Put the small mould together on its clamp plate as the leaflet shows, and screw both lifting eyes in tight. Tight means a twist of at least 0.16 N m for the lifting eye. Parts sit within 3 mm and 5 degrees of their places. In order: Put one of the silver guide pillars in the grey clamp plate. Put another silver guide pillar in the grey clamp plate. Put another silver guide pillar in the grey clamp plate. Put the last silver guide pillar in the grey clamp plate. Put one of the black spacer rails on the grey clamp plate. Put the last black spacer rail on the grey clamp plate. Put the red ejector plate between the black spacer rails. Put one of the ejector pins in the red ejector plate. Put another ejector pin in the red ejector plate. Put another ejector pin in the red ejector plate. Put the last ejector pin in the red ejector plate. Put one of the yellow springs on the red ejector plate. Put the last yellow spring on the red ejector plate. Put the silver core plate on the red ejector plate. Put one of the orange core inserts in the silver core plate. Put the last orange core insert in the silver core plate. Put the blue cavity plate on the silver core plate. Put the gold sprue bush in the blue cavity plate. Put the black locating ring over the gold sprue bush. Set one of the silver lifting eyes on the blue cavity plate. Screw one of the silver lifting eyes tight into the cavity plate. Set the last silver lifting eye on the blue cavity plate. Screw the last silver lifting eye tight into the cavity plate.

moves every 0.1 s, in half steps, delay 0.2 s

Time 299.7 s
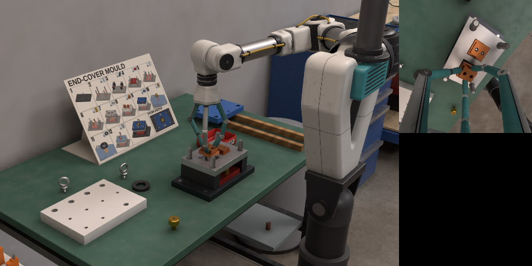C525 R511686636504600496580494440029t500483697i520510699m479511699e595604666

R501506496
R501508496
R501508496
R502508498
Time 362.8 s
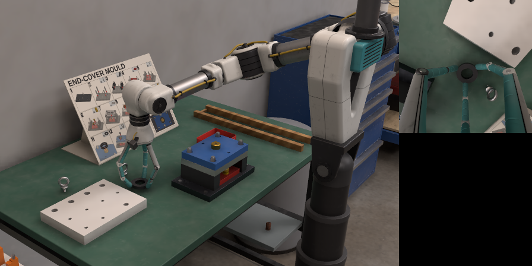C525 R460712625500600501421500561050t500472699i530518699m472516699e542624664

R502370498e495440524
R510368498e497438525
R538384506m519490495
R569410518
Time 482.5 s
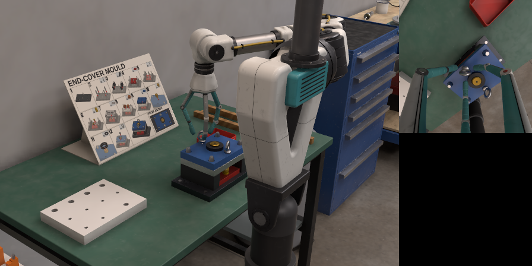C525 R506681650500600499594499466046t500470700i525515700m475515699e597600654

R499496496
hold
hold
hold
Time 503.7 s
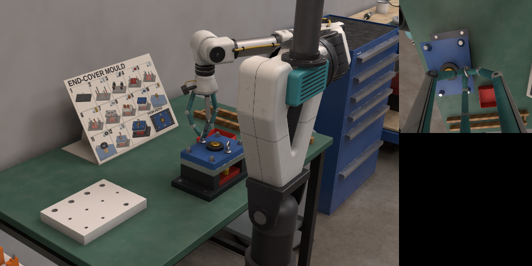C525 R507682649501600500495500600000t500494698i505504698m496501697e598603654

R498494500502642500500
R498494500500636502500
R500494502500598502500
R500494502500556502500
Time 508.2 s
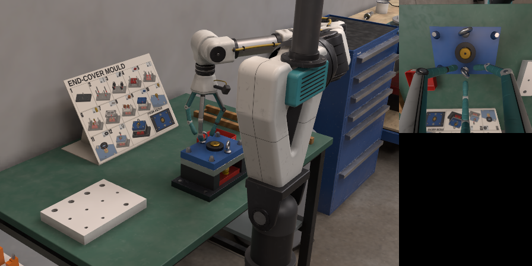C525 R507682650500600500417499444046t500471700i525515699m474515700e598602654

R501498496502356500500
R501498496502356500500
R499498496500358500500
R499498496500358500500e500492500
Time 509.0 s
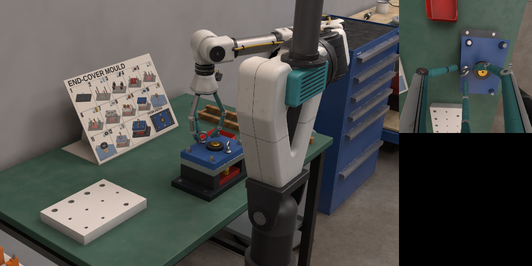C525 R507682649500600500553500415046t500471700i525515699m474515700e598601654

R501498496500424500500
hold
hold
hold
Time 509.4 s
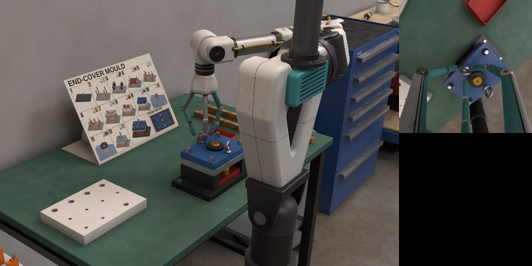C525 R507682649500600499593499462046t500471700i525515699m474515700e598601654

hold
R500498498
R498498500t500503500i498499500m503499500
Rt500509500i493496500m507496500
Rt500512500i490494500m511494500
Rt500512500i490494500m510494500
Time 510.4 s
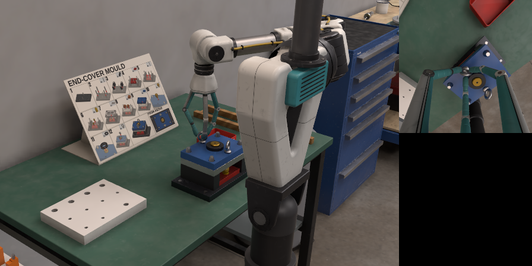C525 R506682650500600499593499463021t500482700i515509699m486508700e597601654

Rt500519494i481490492m518490492
Rt500517494i483491493m515492493
R503496493500508500500t500515495i488496496m516490493
R503494493500546502500t500511497i488496496m515491494
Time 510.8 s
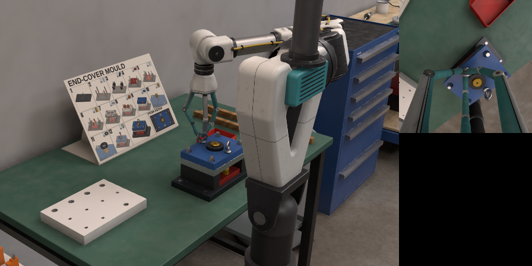C525 R506682650500600500593499463001t500491697i505500695m494504697e597601654

R501494494500590500500
R501494494500622500500t500512496i487495495e504496499
R501494494500638500500t500512496i485495495m515491493
R501494494500642500500m515490493
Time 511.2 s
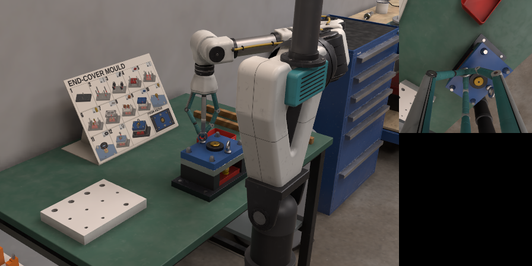C525 R507683650500600499578500438000t500493697i505499696m496503697e598601654

R501494494500644500500t500512496
R499494494500644500500t500513495
R497494495502644500500
R497496497502644500500i484495494m515489492e502500500
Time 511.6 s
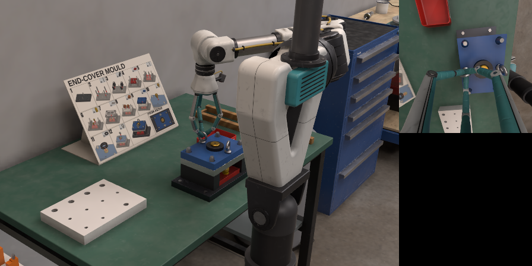C525 R507682650500600499509499400000t500493698i505499696m496504697e598602654

R497494497500644500500
R497494497500644502500
R497494497500644502500
R496494499502642500500
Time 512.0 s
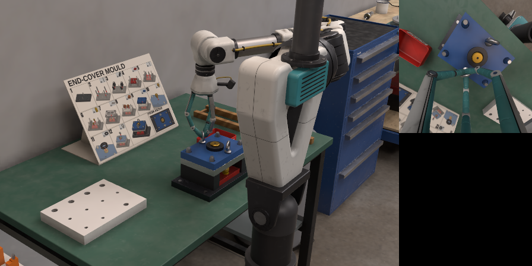C525 R507683650500600500433500426000t500494698i506499696m496504697e598602654

R496494499500642500500e502500500
R496494501500644500500
R498494500502644502500
R498494500502644502500
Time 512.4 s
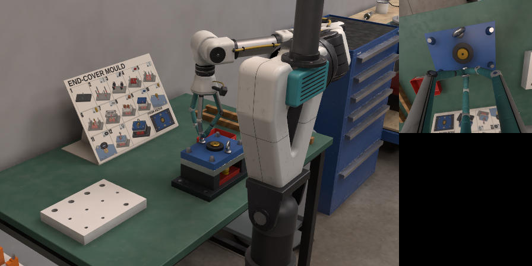C525 R507683649500600500400500497000t500494698i506499696m496504697e598603654

R498494500502644500500
R500494500500644500500e504498499
R500494502500644500500
R502494502502644500500
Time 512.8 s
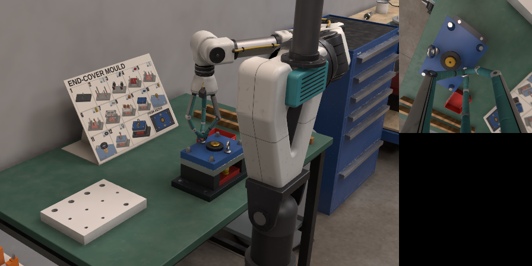C525 R507683649500600500430500571000t500494698i506499696m496504697e597604654

R502494502502644500500
R502496502502644500500
R502496500502644500500e506498499
R504494499502644500500
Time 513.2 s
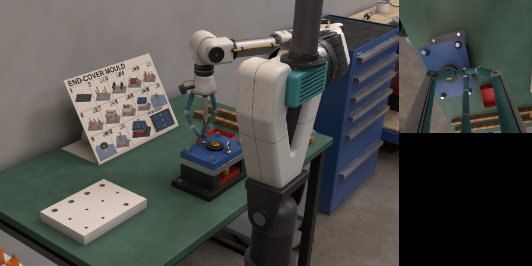C525 R506683649500600500504500600000t500494698i506499696m497504697e597604654

R504494499500636500500
R503494497500598500500
R503494497500556500500t500513495
hold
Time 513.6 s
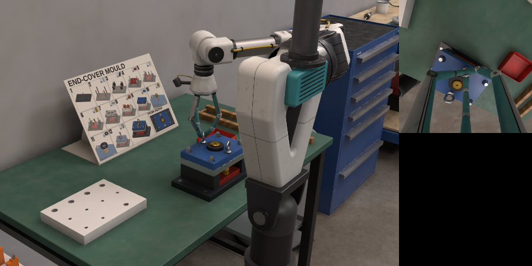C525 R506683650500600499574500567000t500494698i506499696m497504697e598604654

hold
hold
hold
Rt500507498i492497498m508494497
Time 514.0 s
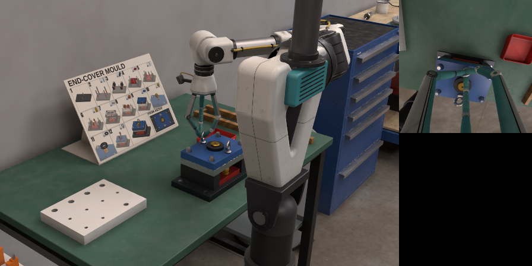C525 R506683650500600499584500554000t500494698i506499696m497504697e598605654

Rt500501500i500500501m500500501
Rt500499500i501501500m499500500
Rt500499499i501501499m499501499
Rt500499499i501502499m498501499
Rt500498500i502503500
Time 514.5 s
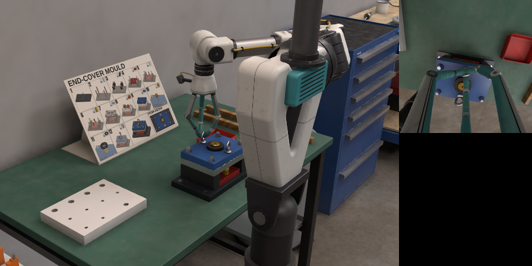C525 R506682650500600499584500554003t500491698i508499697m495505698e598605654

Rt500490501i508509502m490505501
Rt500481501i516515502m485507501
Rt500480501i520519502m484508501
Rt500490501i516516502
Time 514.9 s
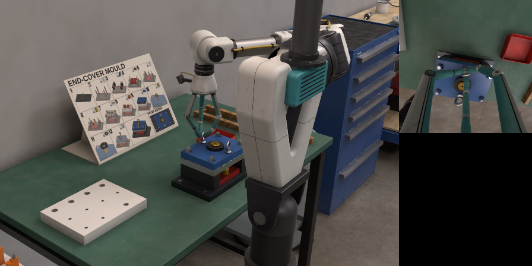C525 R507682650500600499584500554017t500484699i514503697m488509698e598605654

Rt500499501i504503501m495502501
Rt500502500i496497500
Ri495495500m499500500
Ri497497500
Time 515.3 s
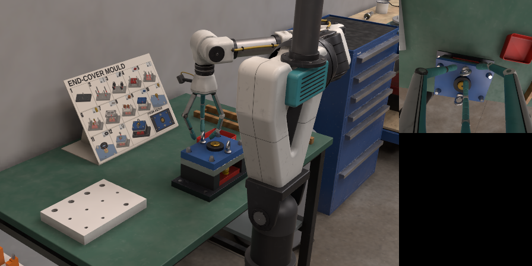C525 R507682650500600499584500554050t500470700i530519700m475515700e598605654

R499498496500474500500
R499498496500430500500
R500498498500390500500
R500498498500368500500
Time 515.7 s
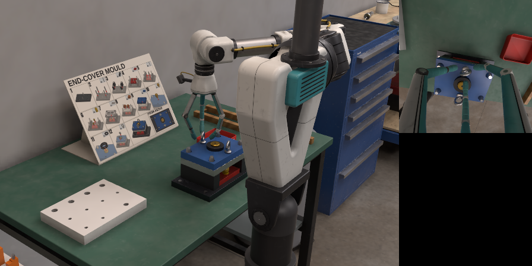C525 R507682650500600499580500560046t500471699i526515700m475515699e598605654

R502498498500360500500e506488501
R501498496500358500500
R501496496500356502500
R501496496500356500500
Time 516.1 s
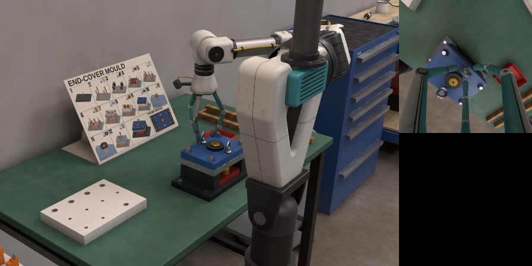C525 R507683650501600500529500596046t500471699i526515700m475515699e597604654

R502498498500356500500
R500498498500356500500
R500498498500356500500
R499496496500356500500
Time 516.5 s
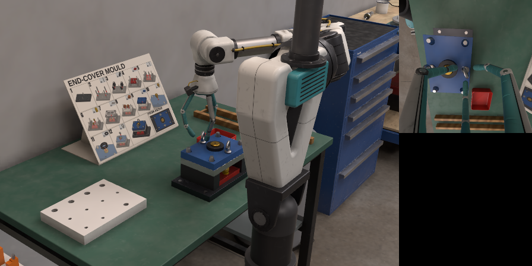C525 R507682650500600500441500581046t500471699i526515700m475515699e598603654

R501496496500354500500e502492500
R501498496500354500500
R500498498500356500500
R500498498500356500500
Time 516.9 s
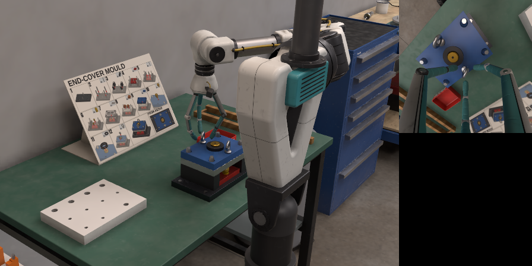C525 R507682650500600500401500511046t500471699i526515700m475515699e598603654

R500498498500356500500
R499498496500356500500e506492501
R501498496500356500500
R501496496500356500500
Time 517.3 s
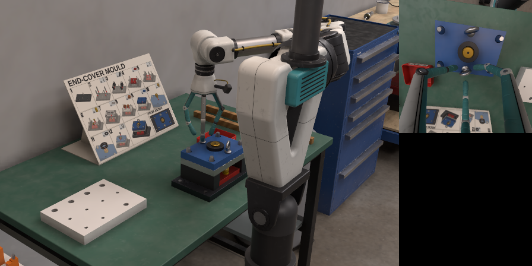C525 R507682650500600500425500434046t500471699i526515700m475515699e598602654

R501496496500356500500
R500496498500356500500
R500498498500356502500
R500498498500356502500e504492499
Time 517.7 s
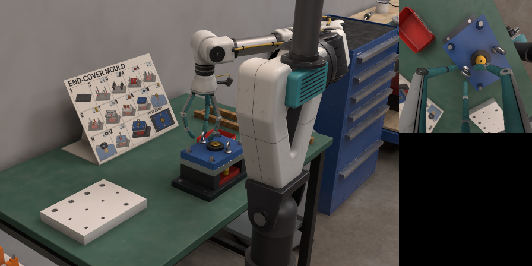C525 R507682650500600499497499400046t500471699i526515700m475515699e598602654

R501498496500354500500
R501496496502354500500
R501498496500380500500
R500496498500424500500
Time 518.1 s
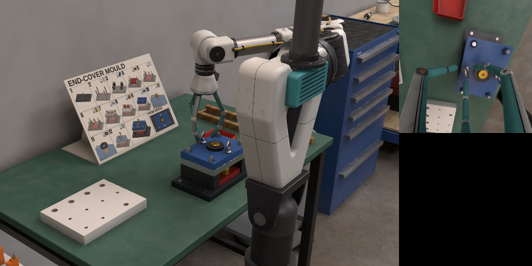C525 R507682650500600499572499430046t500471699i526515700m475515699e598601654

hold
hold
hold
hold
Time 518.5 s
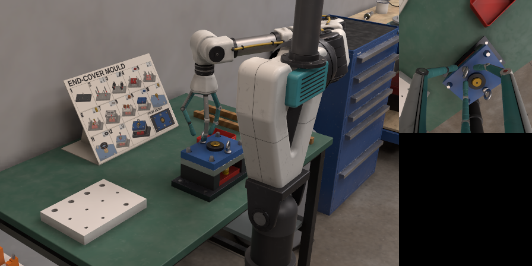C525 R507682650500600499594499467046t500471699i526515700m475515699e597601654

R501498496
R503498495t500502500i497499500m502499500
Rt500508500i492496500m507496500
Rt500512500i489494500m510494500
Rt500512500i490494500m510494500
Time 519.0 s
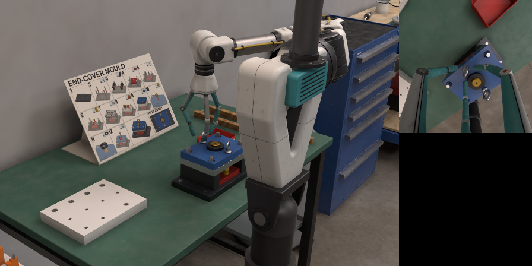C525 R507682650500600499594499467039t500474699i522513700m477513699e598601654

Rt500502499i497498499m503498499
Rt500506498i491495497m509494497
Rt500511496i485491494m516490494
Rt500515495i482489492m520488492
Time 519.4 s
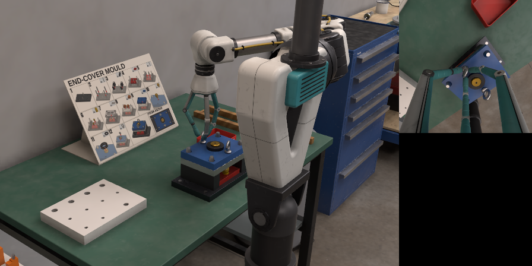C525 R507682649500600499594499467019t500484698i513508698m485509699e598601654

Rm516489493
Rt500510497i487491495m512490495
R498494498500508502500i488492495m512490495
R498494498502546502500
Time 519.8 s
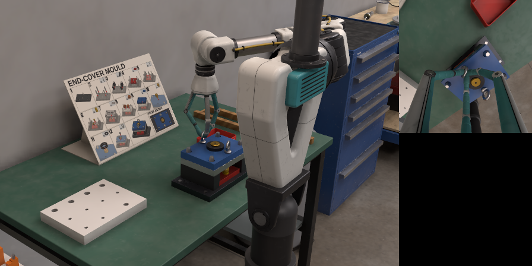C525 R507683649501600499594499467001t500492696i504504696m496505696e598601654

R498496498502590502500t500511497i487491494m513490494
R498496498502624500500m513489494e504498499
R498496498500640500500i486491494
R498496498500644500500t500511496
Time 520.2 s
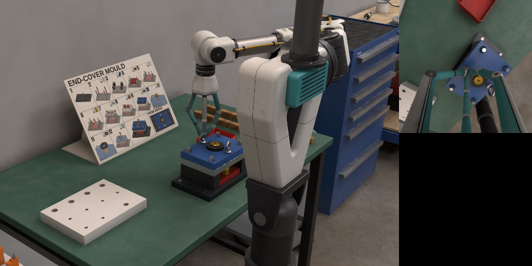C525 R507683649500600500575500434000t500493697i504503696m496506697e598601654

R500496498500646500500i485490493m513488493
R500496500500646500500
R502496500500646500500
R502496500502646500500e506498499
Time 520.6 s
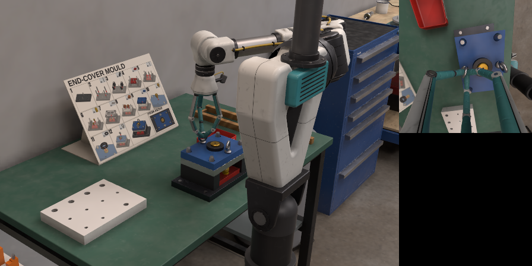C525 R507683649500600499503499400000t500493697i504503697m496506697e598602654

R502496500502646500500
R503496497502646500500
R503496497500646500500
R503496497500646500500
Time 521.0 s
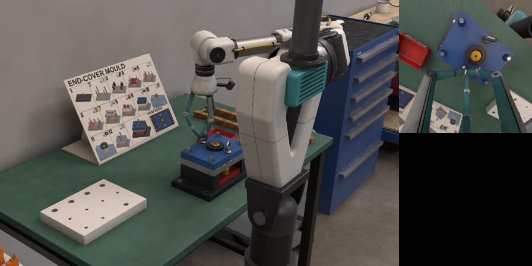C525 R506683649500600500428500430000t500493697i504503697m496506697e598602654

R503496497500646500500
R503496497500646500500e504498499
R503496495500648500500t500511496
R503496495500648500500m514488493
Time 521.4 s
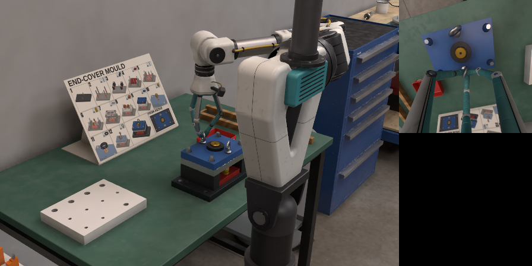C525 R507683650500600500400500505000t500494697i504503697m496506697e598603654

R503496495500646500500
R503496493500646500500
R503496493500646500500t500511496
R503496493500646500500e502498500
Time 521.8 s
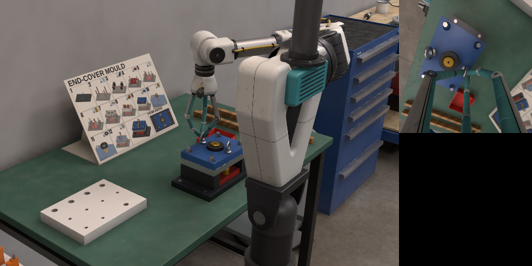C525 R507683650500600500436500577000t500494697i504503697m497506697e598604654

R501496494500646500500
R500496492500646500500
R498494492500646502500t500512496i484494494m507485495
R496494493500646502500m504484496
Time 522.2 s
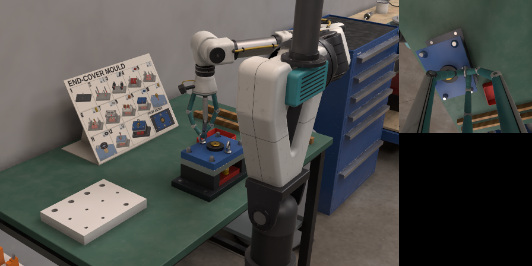C525 R508683650501600500514500599001t500494697i505500697m503509695e598604654

R495494495500638502500i483494494m505484496
R493494497500600500500t500513496i483494493m504483496
R494494499500558500500i481494492
Rt500513496m500482497
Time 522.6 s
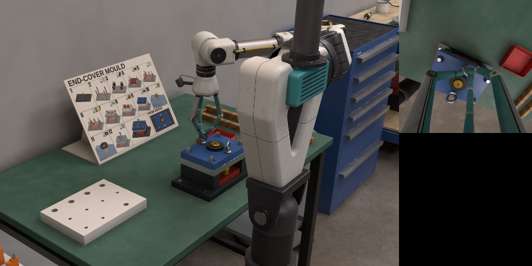C525 R508683649501600499578500563007t500494697i507497698m512511693e598605653

Rt500513495i479495492
hold
hold
R500498498500500500500
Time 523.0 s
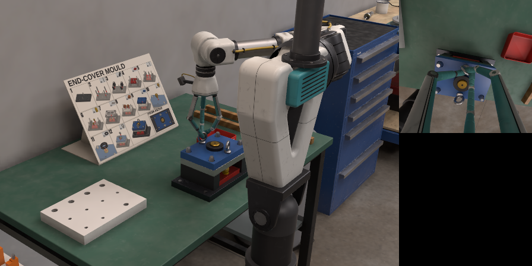C525 R508683649501600499583500555008t500496697i507497698m514511693e598605653

hold
hold
hold
R500498498500500500500
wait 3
